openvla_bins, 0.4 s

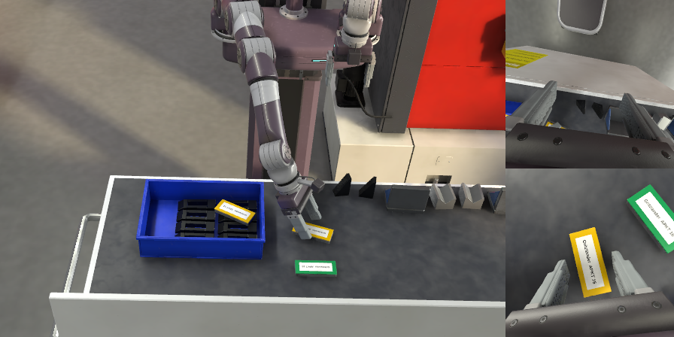R 146 144 1702, 42 79 45, -40 60 -69, 64. L 256 -238 1802, -4 74 67, 100 3 3, 94. Camera 2198, 4 -74 -67

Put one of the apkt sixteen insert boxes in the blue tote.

128 132 132 128 128 128 174 128 128 128 128 128 128 255
